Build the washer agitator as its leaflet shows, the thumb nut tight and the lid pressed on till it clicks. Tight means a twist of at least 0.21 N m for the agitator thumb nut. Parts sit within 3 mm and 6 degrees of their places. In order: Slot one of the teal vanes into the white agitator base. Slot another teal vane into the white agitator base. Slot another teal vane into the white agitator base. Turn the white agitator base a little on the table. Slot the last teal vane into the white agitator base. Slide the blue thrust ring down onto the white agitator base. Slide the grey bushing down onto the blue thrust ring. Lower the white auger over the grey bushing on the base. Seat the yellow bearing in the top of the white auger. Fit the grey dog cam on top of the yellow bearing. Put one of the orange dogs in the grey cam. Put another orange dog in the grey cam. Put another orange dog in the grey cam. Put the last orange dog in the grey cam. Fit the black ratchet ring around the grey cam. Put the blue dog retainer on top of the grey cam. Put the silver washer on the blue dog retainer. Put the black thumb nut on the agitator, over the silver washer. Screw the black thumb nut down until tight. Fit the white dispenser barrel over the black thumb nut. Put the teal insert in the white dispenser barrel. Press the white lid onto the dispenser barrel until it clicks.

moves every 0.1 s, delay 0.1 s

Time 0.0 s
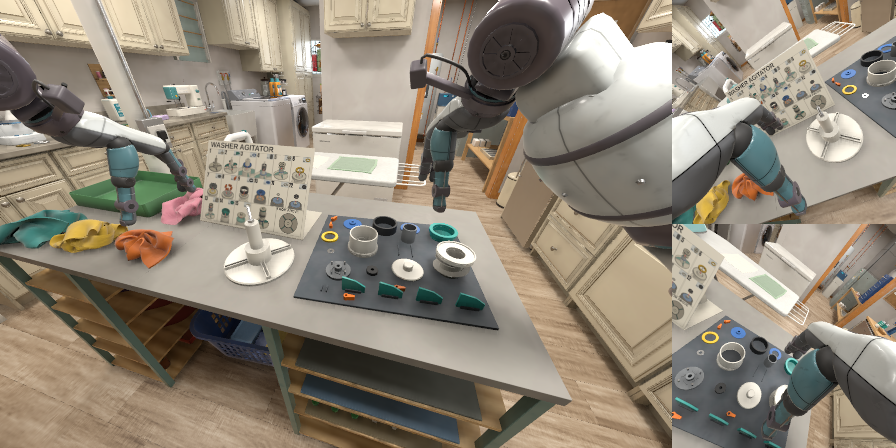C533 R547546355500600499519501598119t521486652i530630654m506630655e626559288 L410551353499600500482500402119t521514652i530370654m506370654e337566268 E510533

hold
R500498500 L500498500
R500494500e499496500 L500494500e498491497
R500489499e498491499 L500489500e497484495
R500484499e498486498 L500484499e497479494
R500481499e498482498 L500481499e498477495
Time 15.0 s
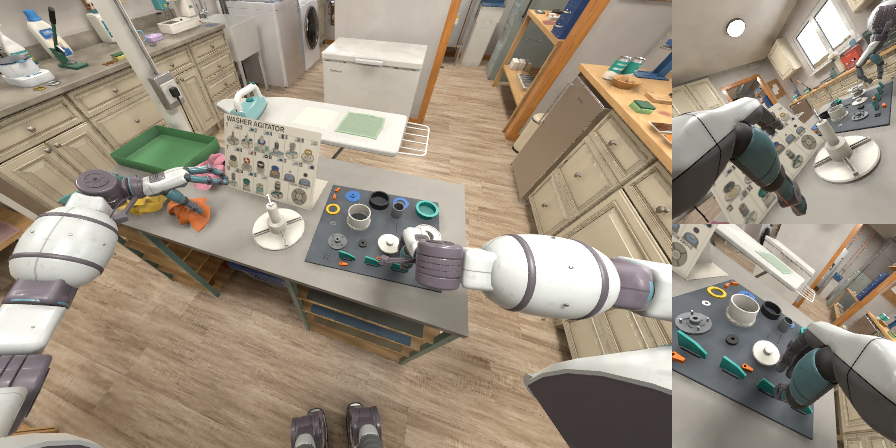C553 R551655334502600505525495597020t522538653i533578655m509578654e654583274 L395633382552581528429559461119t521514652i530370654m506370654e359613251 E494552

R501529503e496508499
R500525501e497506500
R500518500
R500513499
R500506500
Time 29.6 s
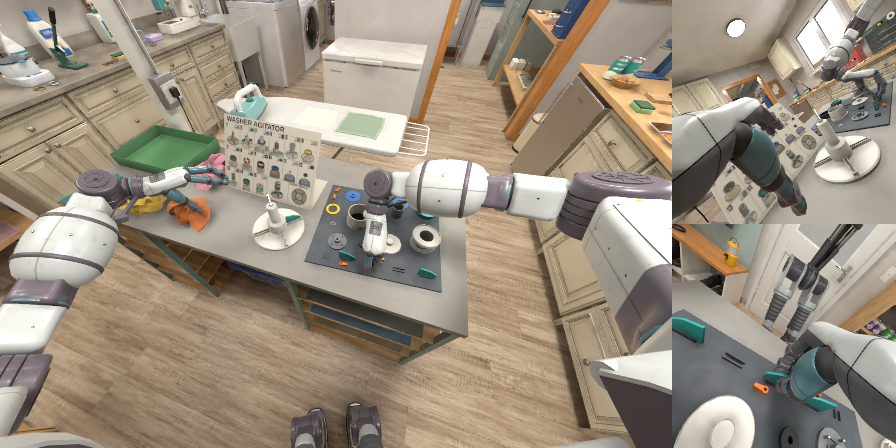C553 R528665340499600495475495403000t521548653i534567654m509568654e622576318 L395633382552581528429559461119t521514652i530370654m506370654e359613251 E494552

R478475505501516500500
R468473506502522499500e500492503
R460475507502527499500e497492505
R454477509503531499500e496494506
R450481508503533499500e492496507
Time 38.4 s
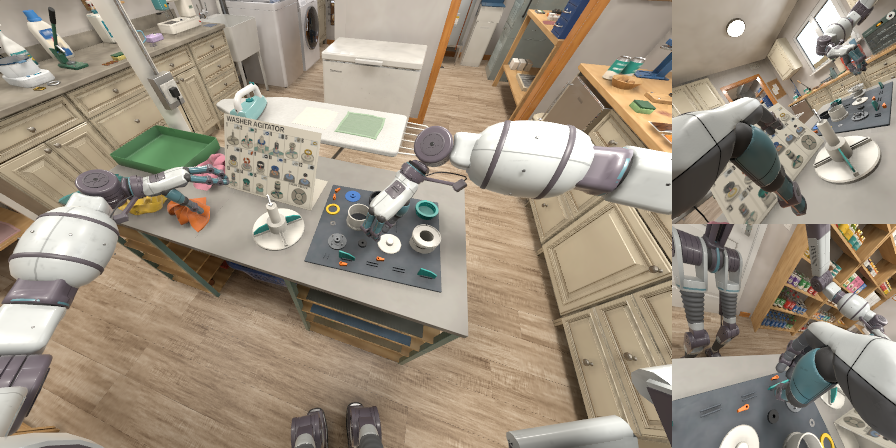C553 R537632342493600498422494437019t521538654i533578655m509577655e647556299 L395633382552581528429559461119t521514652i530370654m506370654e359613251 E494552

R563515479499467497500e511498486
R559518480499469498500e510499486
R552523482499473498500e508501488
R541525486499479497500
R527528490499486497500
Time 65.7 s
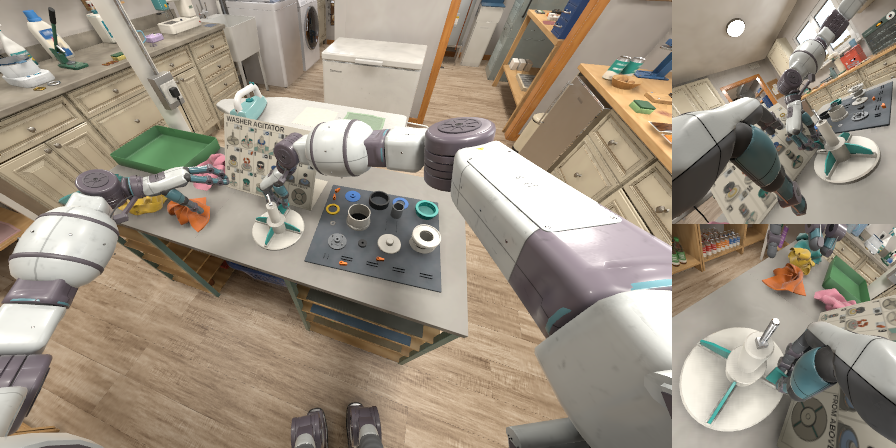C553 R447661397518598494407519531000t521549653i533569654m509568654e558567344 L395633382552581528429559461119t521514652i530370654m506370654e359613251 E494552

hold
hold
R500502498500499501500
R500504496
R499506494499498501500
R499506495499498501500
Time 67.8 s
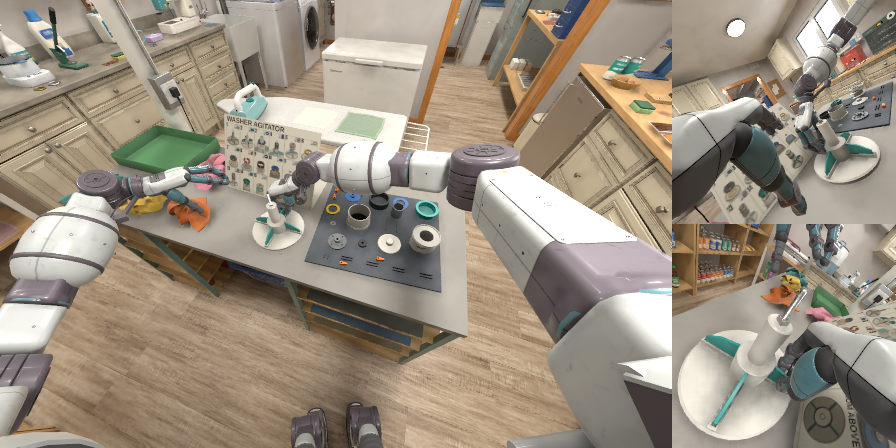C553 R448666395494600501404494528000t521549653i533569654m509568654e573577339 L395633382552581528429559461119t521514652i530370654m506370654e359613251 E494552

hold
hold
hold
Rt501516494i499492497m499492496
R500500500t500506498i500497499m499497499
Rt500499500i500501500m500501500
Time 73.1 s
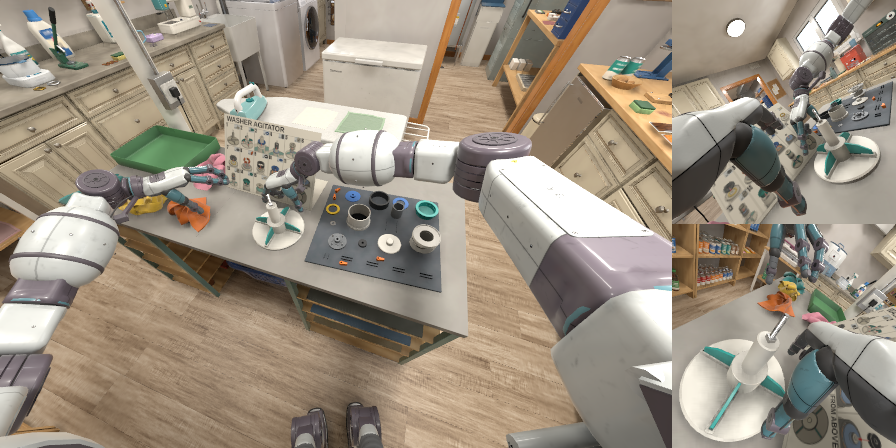C553 R448657395494600500404494528086t522486652i522630652m509555593e575572341 L395633382552581528429559461119t521514652i530370654m506370654e359613251 E494552

R515492502499503501500t500502501i500498501
R525490503497505501500t500504501i500496501
R540487504496508501500t500501500i500499500e535489494
R551485506495510501500t500503500i500499500e543486491
R559485507494511502500i499502499e549487486
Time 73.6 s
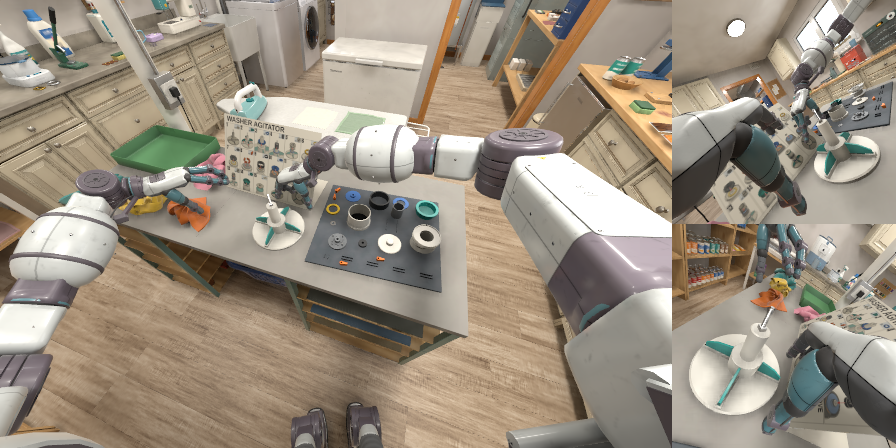C553 R465651397492600497408494540077t522491653i522621655m509555593e590567338 L395633382552581528429559461119t521514652i530370654m506370654e359613251 E494552

R563486508493512502500t499503500i499501499e550490483
R565488509493513502500t499504501i499501500e549491480
R565491509493513502500t500508502i500497501m500500497e547494478
R565495511493513503500t500503500i500503498m500499500e543496476
R565500512493514503500t500503500i500500499e539499475
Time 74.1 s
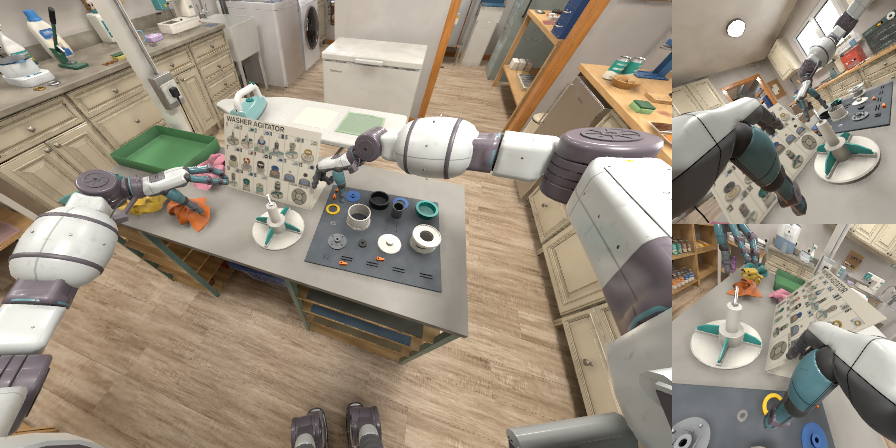C553 R498646401485598488420496560068t521498654i521618656m509555592e615563327 L395633382552581528429559461119t521514652i530370654m506370654e359613251 E494552

R565503514494514504500t500501499i500501499m500500501e536501474
R565506513494514504500t500503500i500497500e533502475
R566506513494514504500t500503500i500496500e531502475
R566502513494513505500t500504500e529501474
R566499512495513505500i500497500e527500474
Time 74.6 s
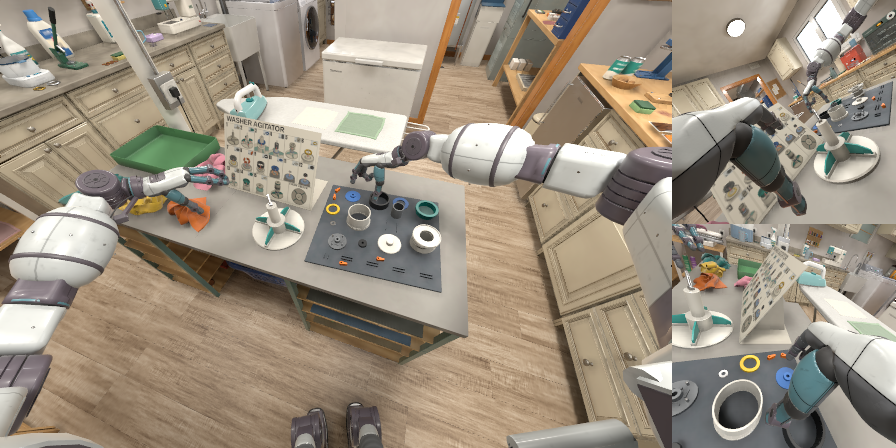C553 R532647408474595482439498579063t521501654i521615655m509554593e633564313 L395633382552581528429559461119t521514652i530370654m506370654e359613251 E494552

R566498510496513505500t500503500i500497500e526500474
R566496508496513504500t500503500i500497500e525499474
R565495508496512505500t500503500i500497500e522499476
R558499507497510505500t500503500i500497500e517500480
R549507506497509504500t500503500i500496500
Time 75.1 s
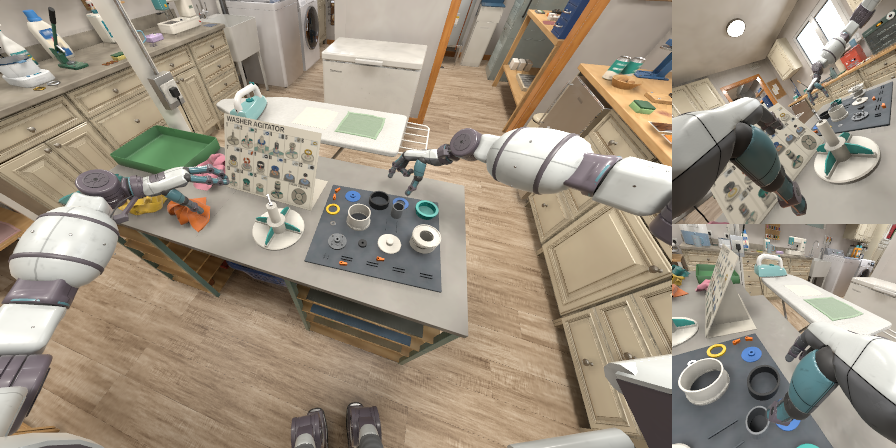C553 R566645412461590483458499591056t522506654i522611655m509554593e645563300 L395633382552581529429559461119t521514652i530370654m506370654e359613251 E494552

R533515504498506502500t500503500
R520518503499504501500t500503500i500497500
R508517501i500498500
R502511501t500510500i500490500m500500497
Rt500501500i500499500m500500501
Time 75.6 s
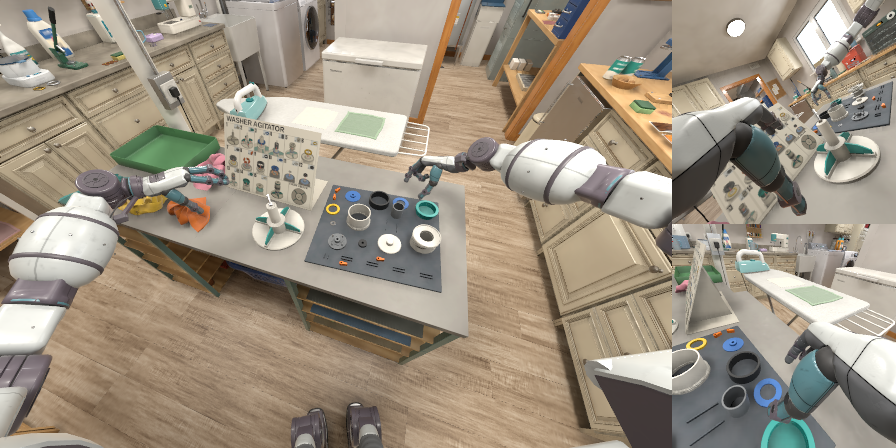C553 R576653413457589484464500593049t522511654i522605655m509554592e646567297 L395633382552581528429559461119t521514652i530370654m506370654e359613251 E494552

Rt500505500i500495500m500499500
R500501499t500496500i500504500m500500502
hold
hold
hold
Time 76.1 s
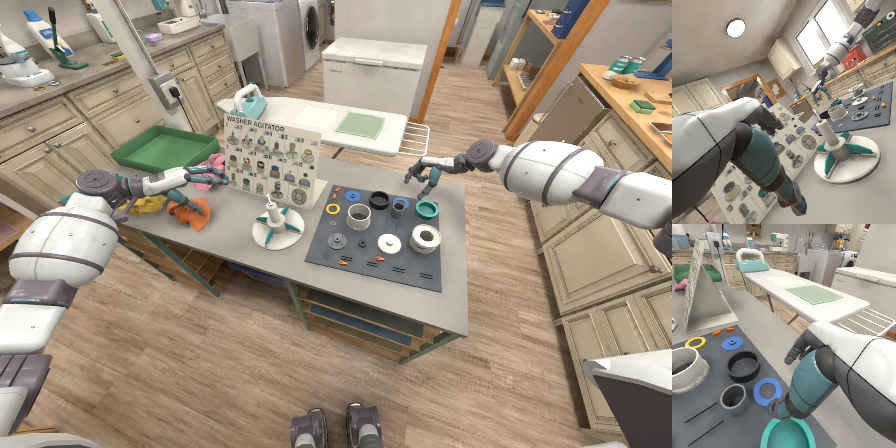C553 R576653413458589484464500593049t522510654i522606655m509554593e646568297 L395633382552581528429559461119t521514652i530370654m506370654e359613251 E494552

hold
R495505499
R490510497
R484519495
R482524495
R486527496e492511505
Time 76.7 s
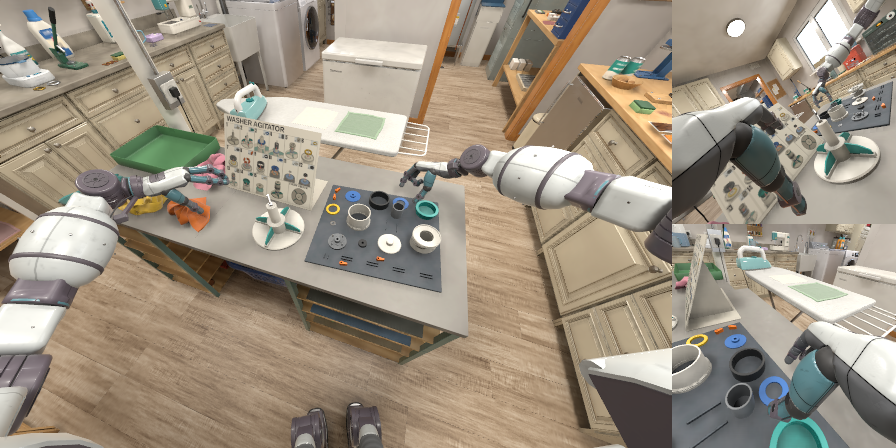C553 R570660411458589483464500593049t522510654i522606655m509554593e644571299 L395633382552581528429559461119t521514652i530370654m506370654e359613251 E494552

R492525499e492510505
R498520500
R499514499
R500506500
hold
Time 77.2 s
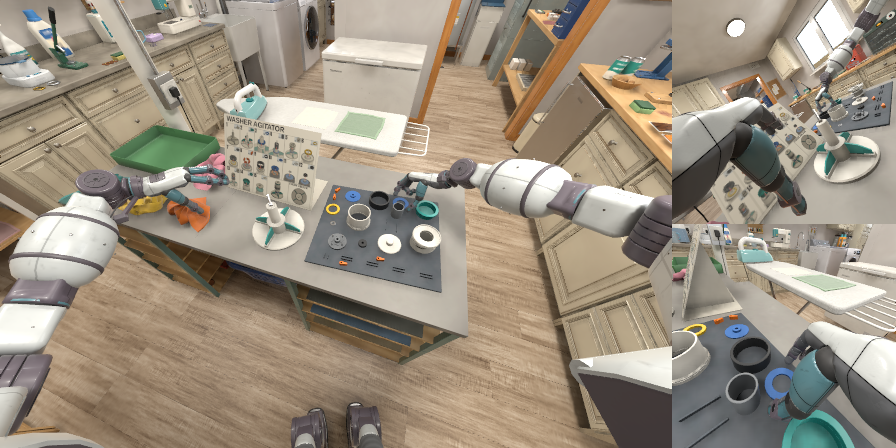C553 R568669411458589484464500593049t522510654i522606655m509554593e641575300 L395633382552581528429559461119t521514652i530370654m506370654e359613251 E494552

hold
Rt500501500
Rt500505500i500497500
hold
Ri500497500
Rt500504500i500496500
Ri500496500
Rt500503500i500496500
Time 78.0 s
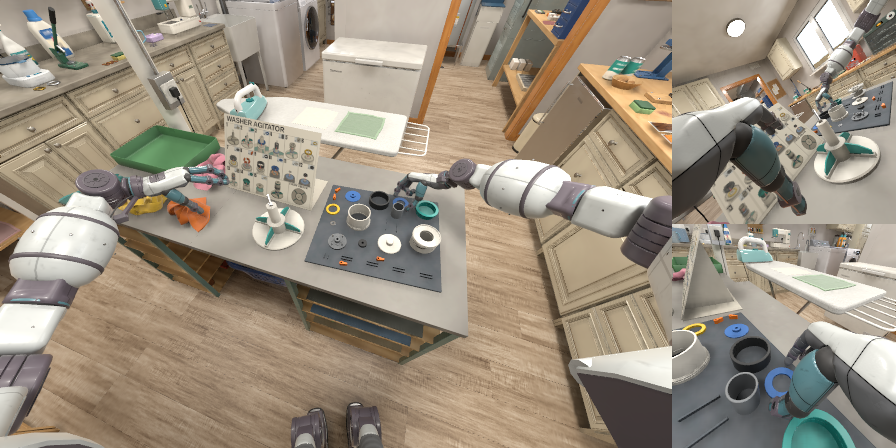C553 R568670411458589484464500593041t522516654i522601655m509554593e641575300 L395633382552581528429559461119t521514652i530370654m506370654e359613251 E494552

Rt500503500i500495500
Rt500504500i500495500
Ri500495500
Rt499504500i500494500
Rt500504500i501494500
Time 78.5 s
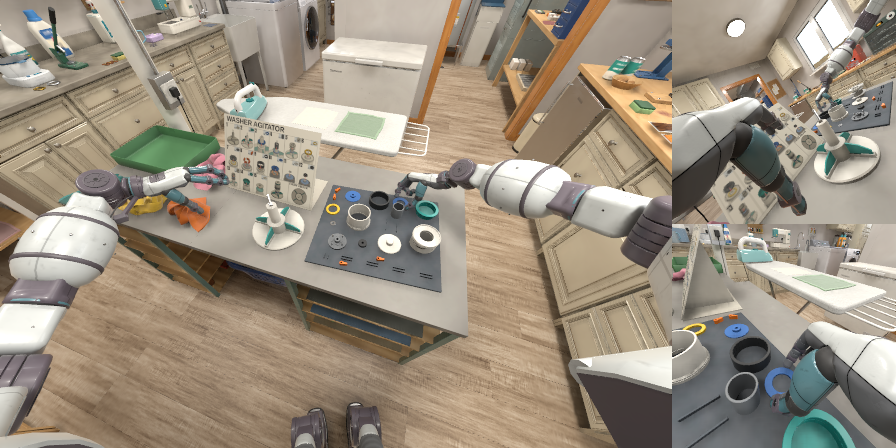C553 R568670411458589484464500593033t522521654i522594655m509554593e641575300 L395633382552581528429559461119t521514652i530370654m506370654e359613251 E494552

Rt500504500i501493500
Rt500505500i500493500
Rt500505500i500497500
Rt500505500i500500499
Rt500503499i501495499
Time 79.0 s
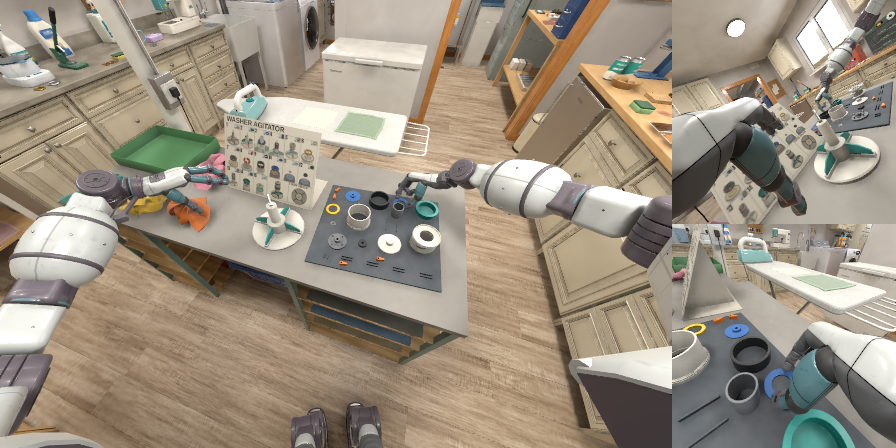C553 R568669411458589484464500593024t522527654i522588655m509554593e641575300 L395633382552581528429559461119t521514652i530370654m506370654e359613251 E494552

Rt500509498i501488498m500500497
Rt501516496i503481496m500499496
Rt501519496i503479495
Rm500500496
Rm500500496
Rm500500496
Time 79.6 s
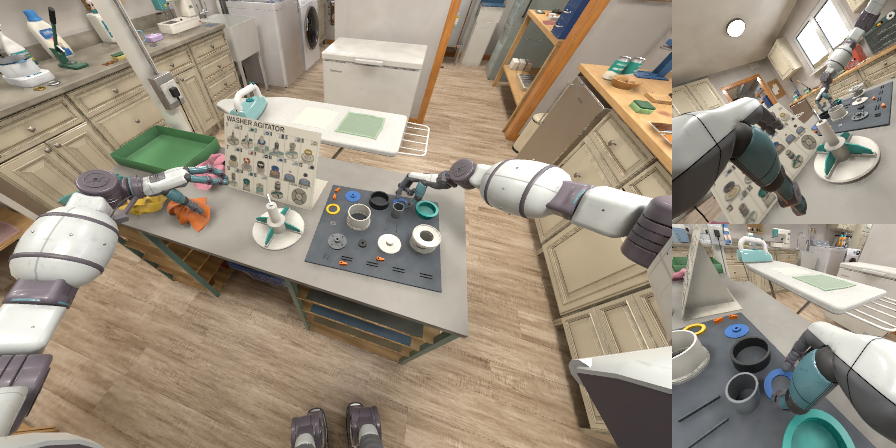C553 R568669411458589484464500593024t521525654i523586655m509554588e641575300 L395633382552581528429559461119t521514652i530370654m506370654e359613251 E494552

Rm500500496
hold
R500500500m500500496
R500497500
R500492500m500501497
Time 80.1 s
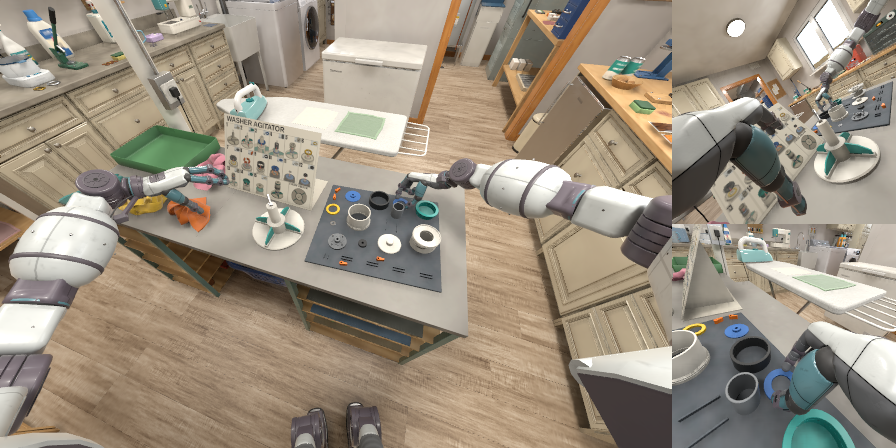C553 R568669411458589484464500593024t521525654i523586655m509554582e641575300 L395633382552581528429559461119t521514652i530370654m506370654e359613251 E494552

R498483500
R494475499
R483469497m500501499
R472466494e504477504
R458467492e500476509
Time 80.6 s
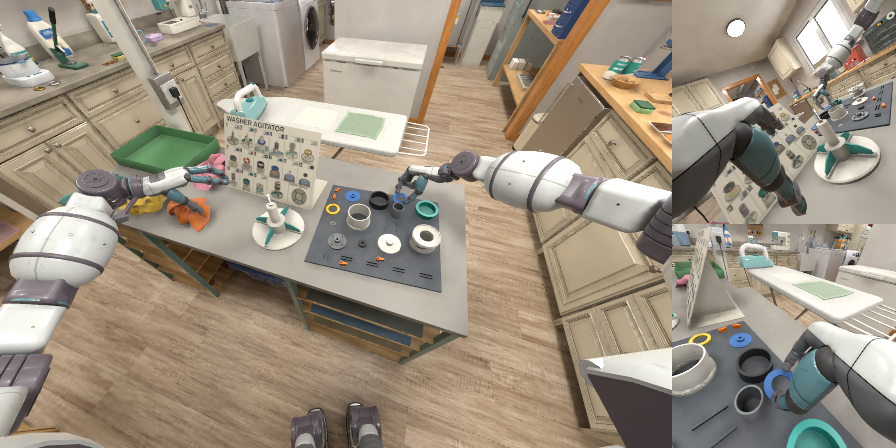C553 R563658410458589484464500593025t521525654i523586655m509556579e644567300 L395633382552581528429559461119t521514652i530370654m506370654e359613251 E494552

R448469490e495478513
R441473488e491481516
R440472488e489482518
R441475487e486485519
R441477485e484488519
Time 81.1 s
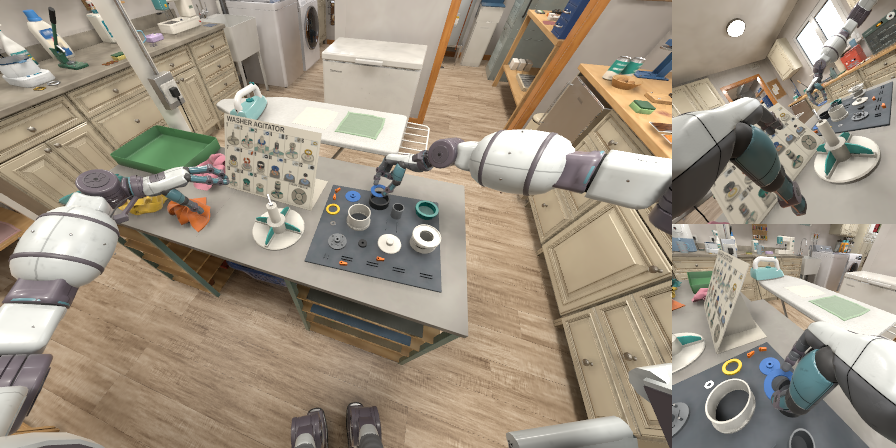C553 R535642404458589484464500593025t521525654i523586655m509556579e639557308 L395633382552581528429559461119t521514652i530370654m506370654e359613251 E494552

R440479484e481491520
R439483482e479496521
R438485481e477501521
R438485480e475503521
R439486480e472505521
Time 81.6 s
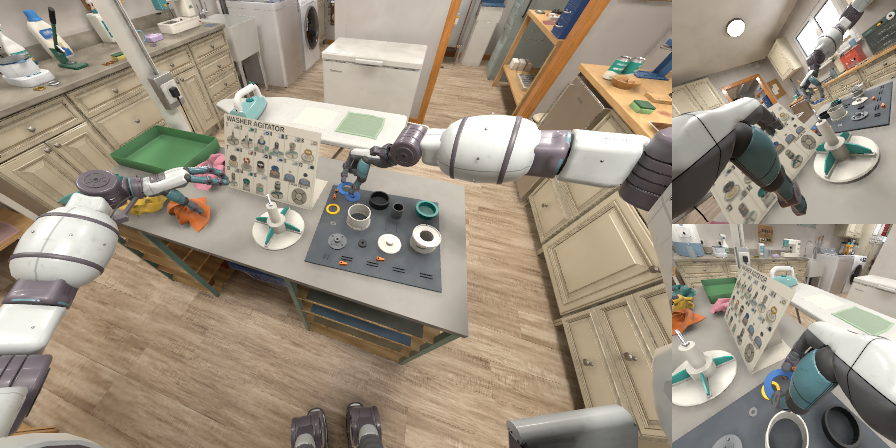C553 R503632395458589484464500593025t521525654i523586655m509556579e628555319 L395633382552581528429559461119t521514652i530370654m506370654e359613251 E494552

R439486481e469506522
R439484482e465505523
R439484483e462504523
R439481485e459502523
R440481486e457500523
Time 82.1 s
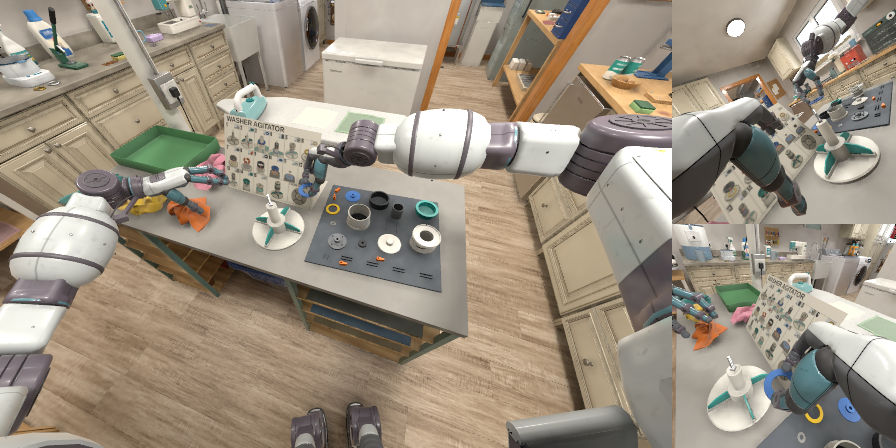C553 R470624386458589483464500593025t521525654i523586655m509556579e608557332 L395633382552581528429559461119t521514652i530370654m506370654e359613251 E494552

R445486488e458501520
R452491490e462503516
R465499492e471505510
R478508494t501514498i502486497m500500499e481508505
R491511498t501512498i501487497e491508502
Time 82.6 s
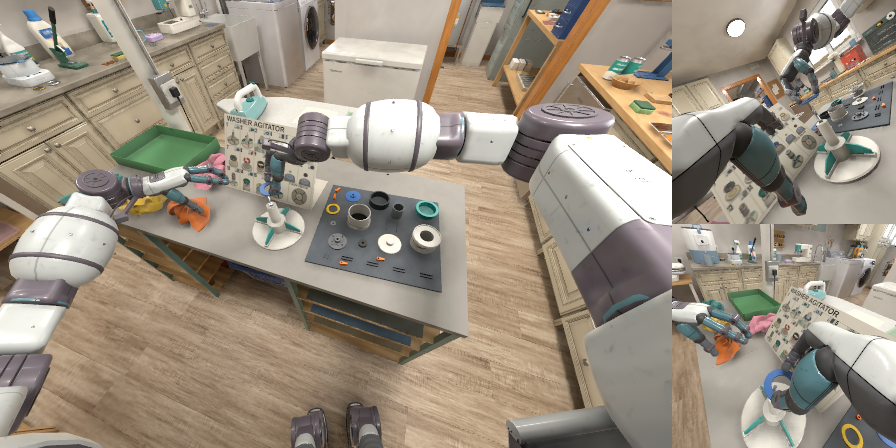C553 R446620381458589483463501593025t521525654i523586655m509556579e591559339 L395633382552581528429559461119t521514652i530370654m506370654e359613251 E494552

R498509500t501509498i501490498e498506500
Re501504499
hold
hold
hold
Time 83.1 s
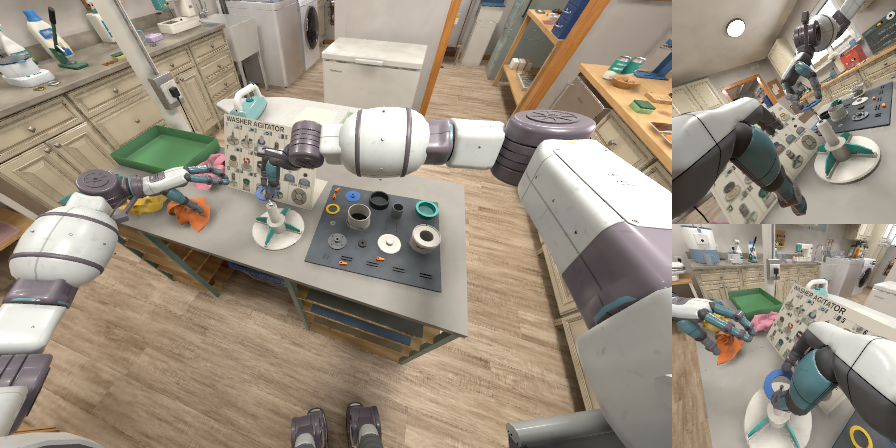C553 R444623380458589483464500593026t521525653i523586655m509556578e590561339 L395633382552581528429559461119t521514652i530370654m506370654e359613251 E494552

R500501500
hold
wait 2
R499503502
R499508504
R500515503
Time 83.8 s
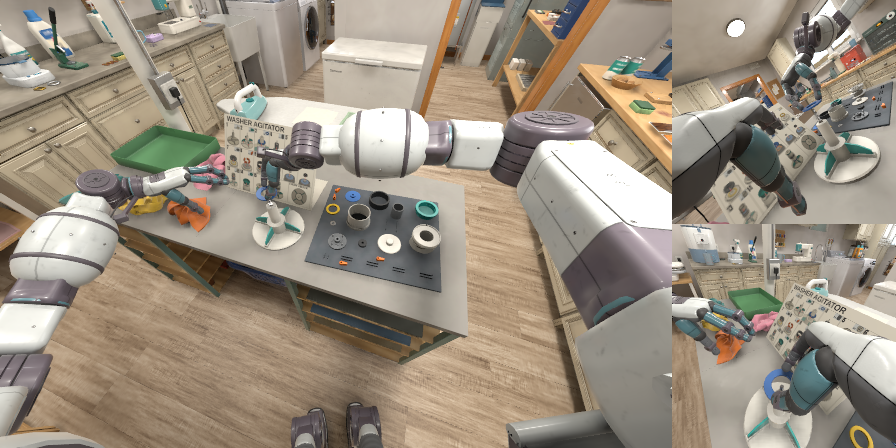C553 R444625381458589483463500593026t521525653i523586655m509556578e589562339 L395633382552581528429559461119t521514652i530370654m506370654e359613251 E494552

R500521502e498510499
R500525501e498512498
R500525500e498514498
R500520500e499512498
R500515500e499509498
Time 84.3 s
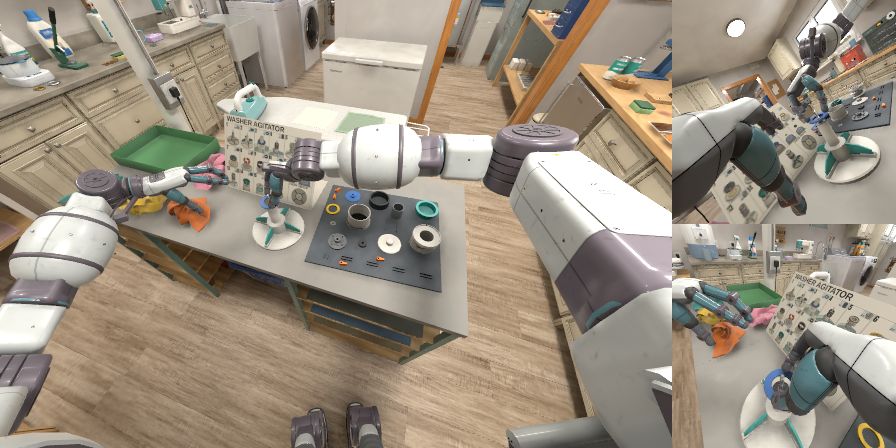C553 R444636381458589483463500593026t521525653i523586655m509556578e588568338 L395633382552581528429559461119t521514652i530370654m506370654e359613251 E494552

R500511501
R500513500
R500521499
R500526500
R500529500e496516497
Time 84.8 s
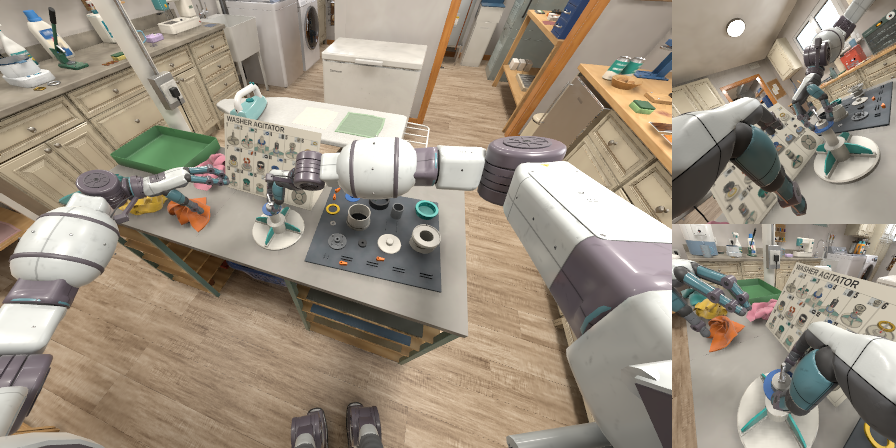C553 R444645382458589483463500593026t521525653i523585655m509556578e587574337 L395633382552581528429559461119t521514652i530370654m506370654e359613251 E494552

R500529500e496514497
R500524500
R500519500
R500513500
R501509500
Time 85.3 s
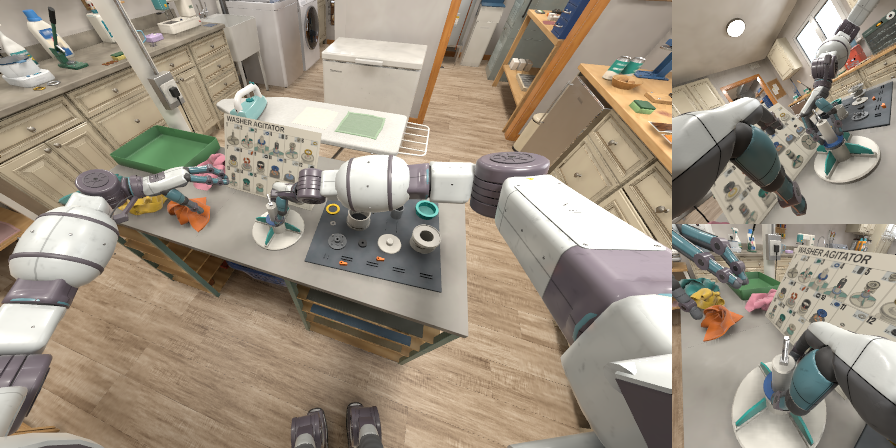C553 R444657381458589483463500593026t521525653i523585655m509556578e585580335 L395633382552581528429559461119t521514652i530370654m506370654e359613251 E494552

hold
R500502500t500511499i501490498
Rt500513498i501488497
Rt501515498i502486497
Rt501517497i503484496
Rt501518497i503483496
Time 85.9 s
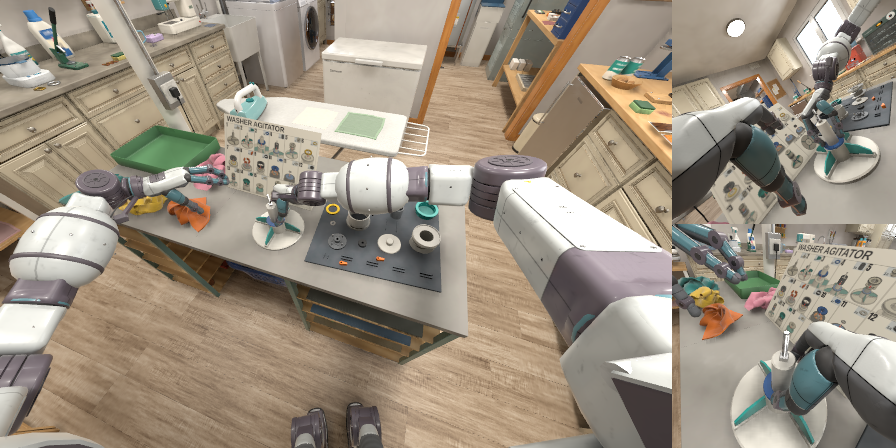C553 R444658382458589483463500593025t522525654i523585655m509556578e585581335 L395633382552581528429559461119t521514652i530370654m506370654e359613251 E494552

Rt501520496i503481495
hold
R500502500500500500500
R500501500t501512498i501490498m500499504
Rt500497500i499507500m500498509
Rt499487500i498519500m500501510
Rt499484499i498521499m500500511
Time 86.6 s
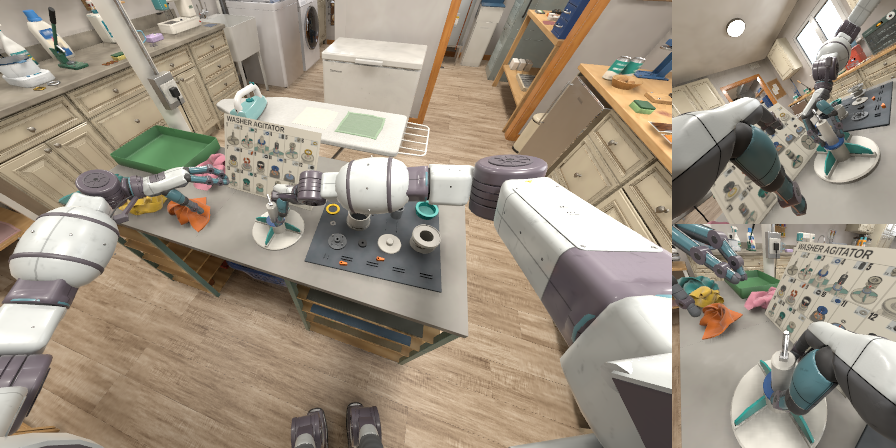C553 R444658381458589483463501593030t522523653i523592655m509554586e585581335 L395633382552581528429559461119t521514652i530370654m506370654e359613251 E494552

Rt499483499i499517499
Ri500505499
Rt500498500
Rt500502500
Rt500503501
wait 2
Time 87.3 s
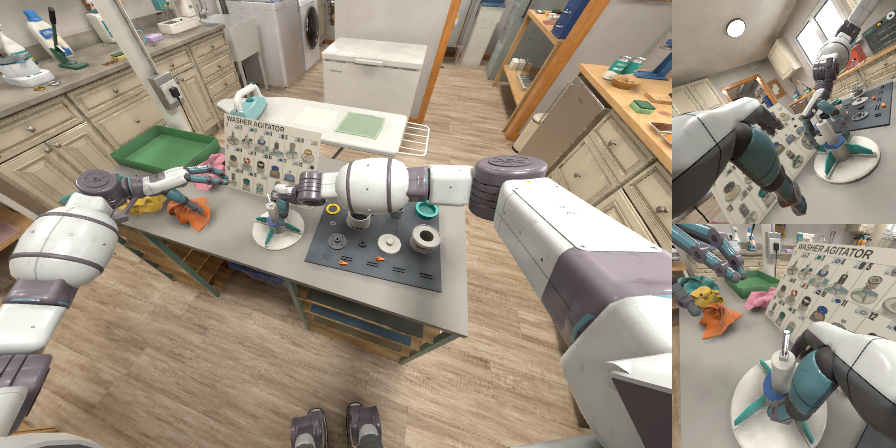C553 R444658381458589483463500593050t521510653i522606654m509554593e585581335 L395633382552581528429559461119t521514652i530370654m506370654e359613251 E494552

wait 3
R500497500
R500492500
R500484500
R501478500e504485504
R505472501e508480504
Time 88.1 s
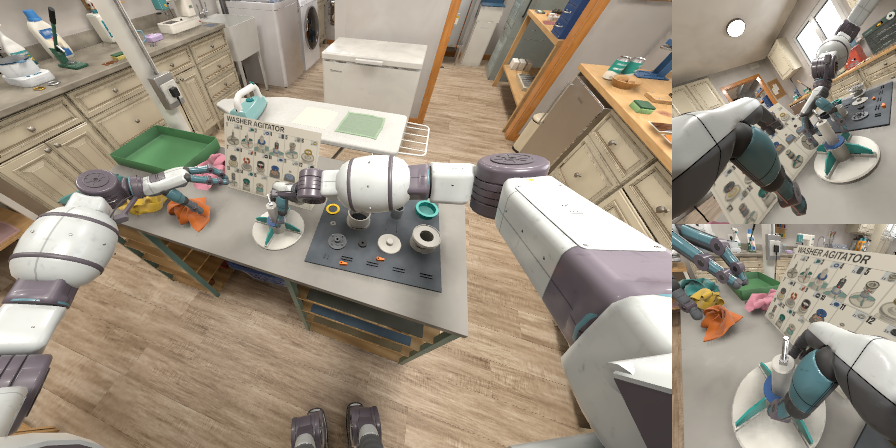C553 R444653381458589483464500593050t521510654i522606654m509554593e587577336 L395633382552581528429559461119t521514652i530370654m506370654e359613251 E494552

R511469501i500499501e514479502
R525474503t500501500i500496501m500500499e525479497
R540481505t500505500i500492500m500500497e536480492
R554489508t500502500i500499500m499500500e545482486
R563495509t500503500i500498500e550483481
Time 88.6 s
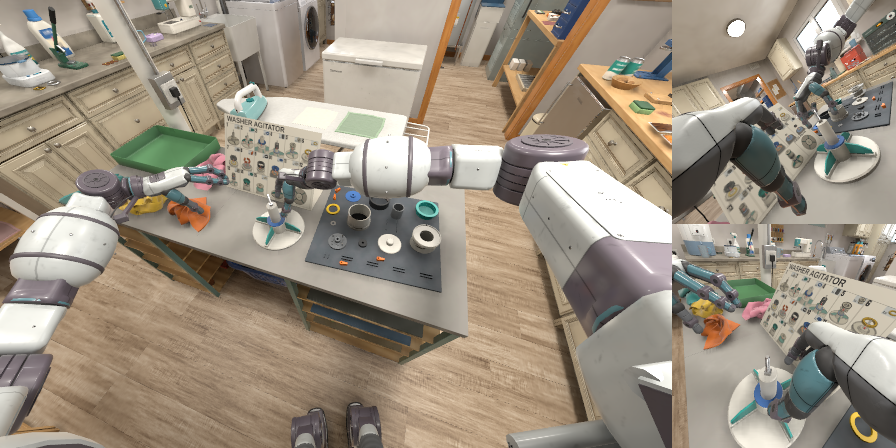C553 R457641383458589484464500593045t521512654i522601655m509555591e602567333 L395633382552581528429559461119t521514652i530370654m506370654e359614251 E494552

R567498510t500500499i500503500m500500502e551482478
R567498509i500500499e548482476
R567498510t500501500i500501500e545481474
R566498510e542480473
R566499509i500499500e538480473
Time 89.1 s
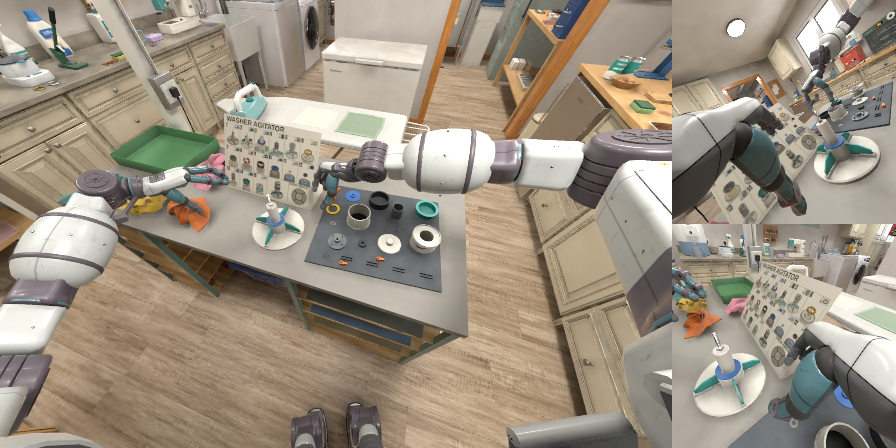C553 R492639388458589484464500593045t521513653i522603655m509554593e626558320 L395633382552581529429559461119t521514652i530370654m506370654e359613251 E494552

R566500509t500502500i500498500e536482473
R567498510t500503500i500497500m500500499e533483472
R567498509t500507500i500494500m500500497e531485471
R566496510t500501500i500499500m500499500
R566499509t500504500i500495500m500500499
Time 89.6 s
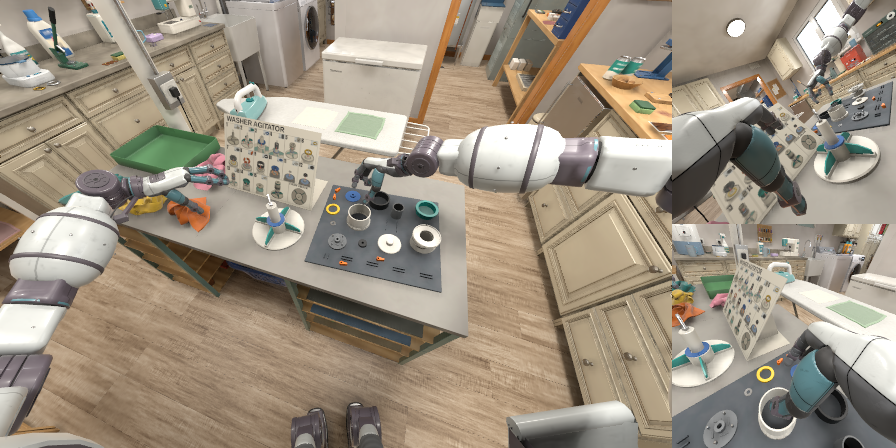C553 R527638393458589484464500593038t522518653i522598655m509555591e643551305 L395632382552581529429559461119t521514652i530370654m506370654e359613251 E494552

R566499510t500498500i500501500m500500502
R565499510t500499500e520502472
R559505508500500500500i500502500e515504478
R550511507e510507484
R535519505
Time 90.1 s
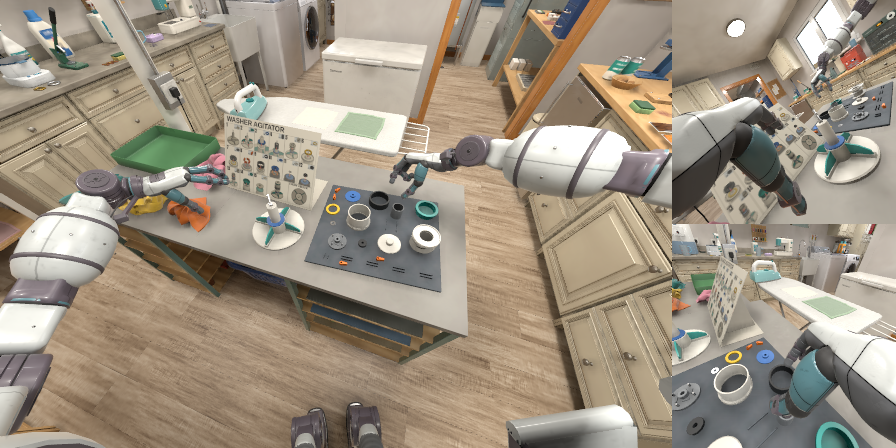C553 R560639398457589484464500593038t521517653i522598655m509554593e653553292 L395633382552581528429559461119t521514652i530370654m506370654e359614251 E494552

R521519504
R509518502
R502512501
hold
hold
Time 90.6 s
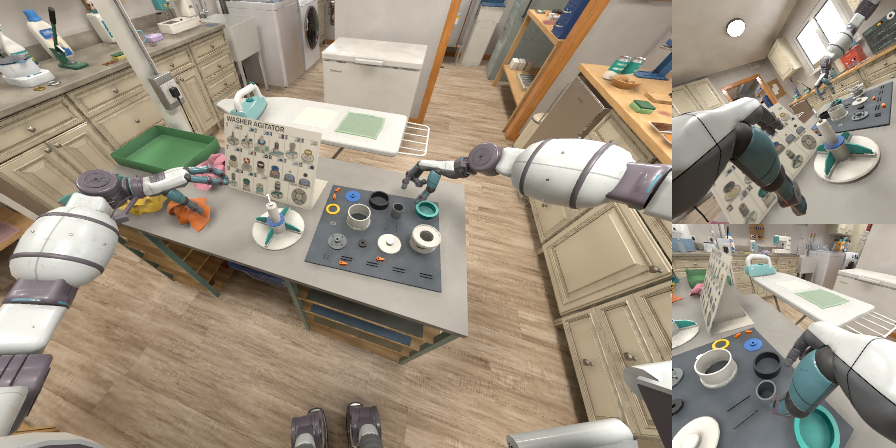C553 R568647399457589484464500593039t521517653i522598655m509554593e653557291 L395633382552581528429559461119t521514652i530370654m506370654e359613251 E494552

hold
hold
R500501500
hold
hold
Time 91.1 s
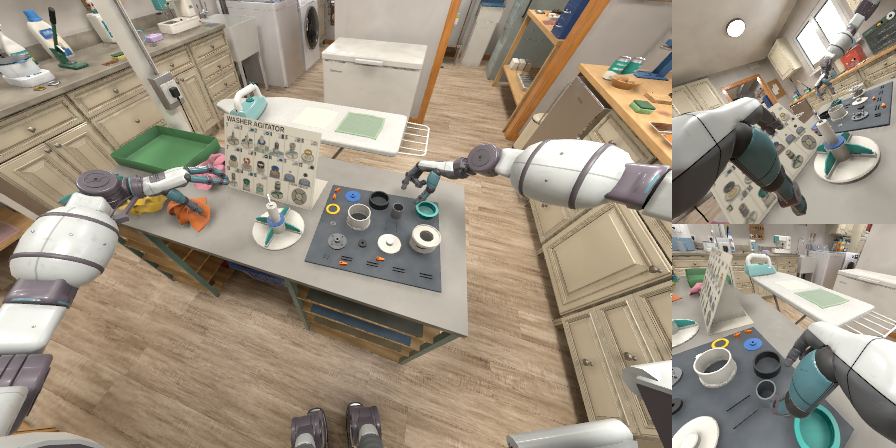C553 R568647399458589484464500593039t521517653i522598655m509554593e653557291 L395633382552581528429559461119t521514652i530370654m506370654e359613251 E494552

hold
R496505498
R491511496
R484519492
R481524492
R486527494e493508508
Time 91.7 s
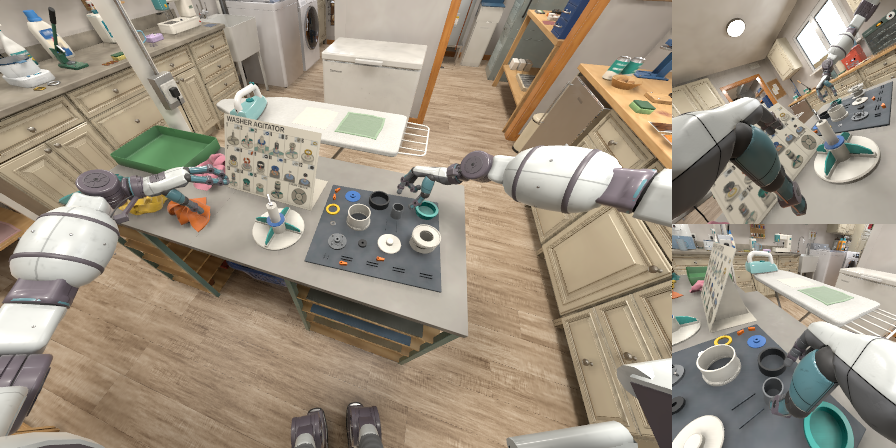C553 R563654396458589483464500593039t521517653i522598655m509554593e651559293 L395633382552581528429559461119t521514652i530370654m506370654e359613251 E494552

R493526497e494508507
R498520499
R500514499
R500505500
hold
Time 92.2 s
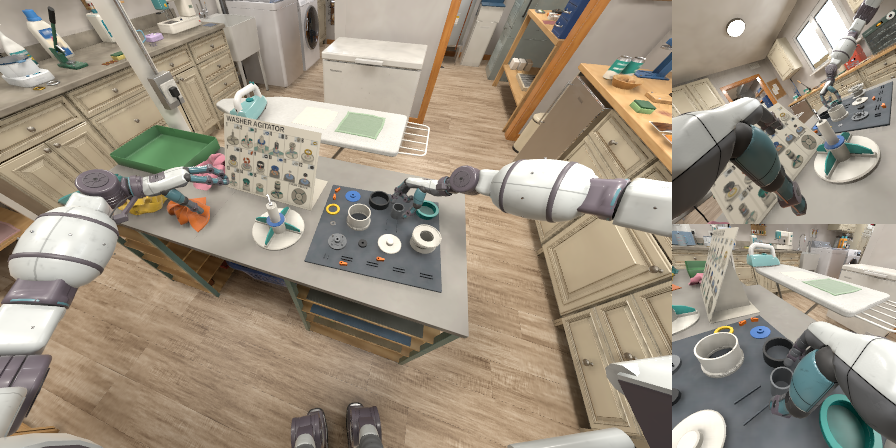C553 R561663395458589484464500593039t521517653i522598655m509554593e649562295 L395632382552581528429559461119t521514652i530370654m506370654e359613251 E494552

hold
Rt500502500i500498500
Rt500505500i500495500
Rt500505500
Rt500505500i500495500
Rt500504500i500495500
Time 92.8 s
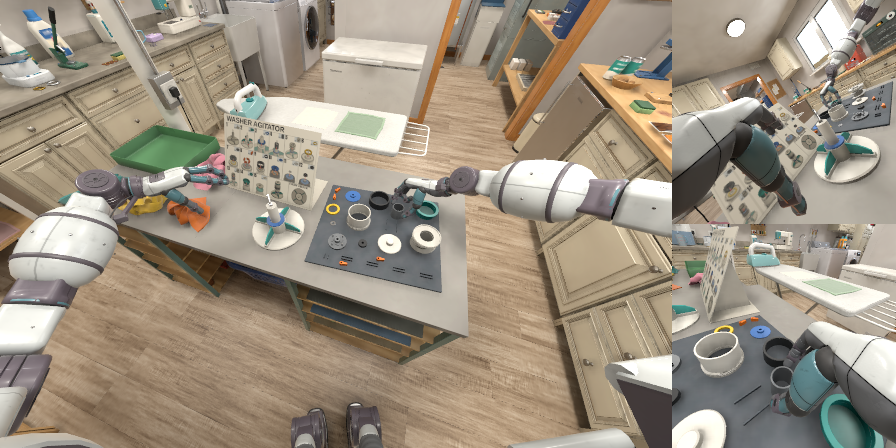C553 R561663395458589484464500593032t521521653i522594655m509554593e649562295 L395633382552581528429559461119t521514652i530370654m506370654e359613251 E494552

Rt500504500i501495500
Rt500504500i501495500
Rt500504500i501495500
Rt500504500i500495500
Rt500501500i500499500
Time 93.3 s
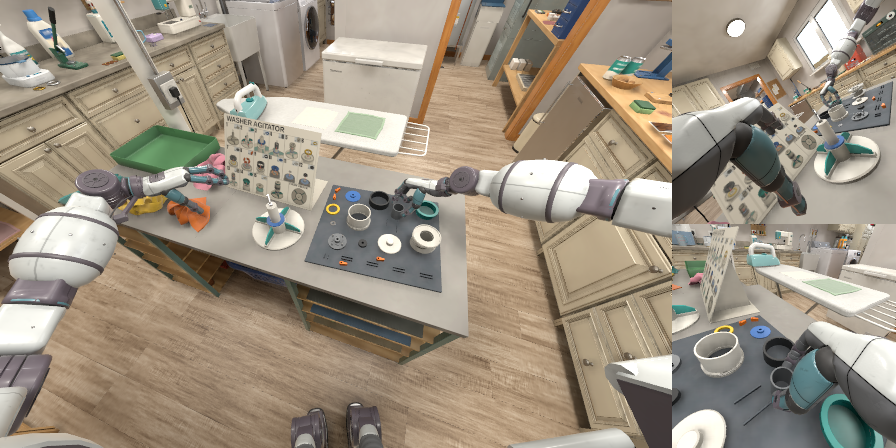C553 R561663395458589484464500593024t521527654i522588655m509554593e649562295 L395633382552581528429559461119t521514652i530370654m506370654e359613251 E494552

Rt500507499i500493499m500500498
Rt501514497i502487497m500499496
Rt501518496i502483496
Rm500500496
Rt502518496i503482496m500500496
Rm500500496
Rm500500496
